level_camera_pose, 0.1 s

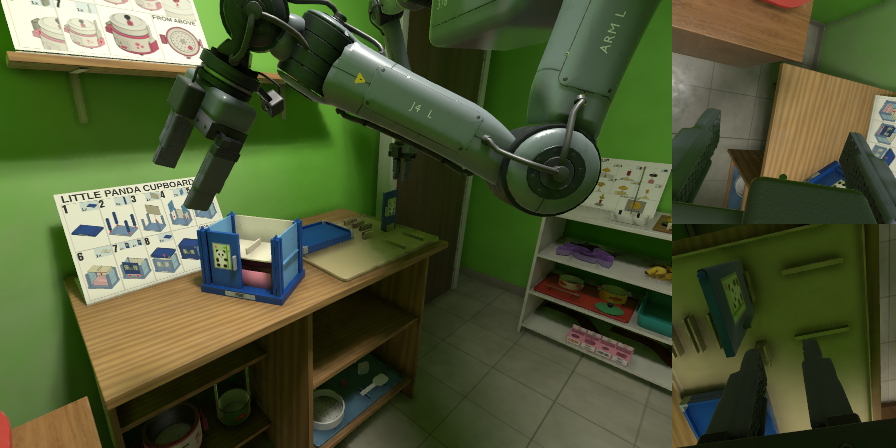R 249 255 1287, 0 100 0, 67 0 -74, 30. L -193 90 429, -51 86 0, -63 -37 68, 94. Base. Camera 500, 1 33 94, 100 -2 0
R562564572500600500567500426030 L452523357449586500437463568094 B500500500

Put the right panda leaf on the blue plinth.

R565568579500600500567500426030
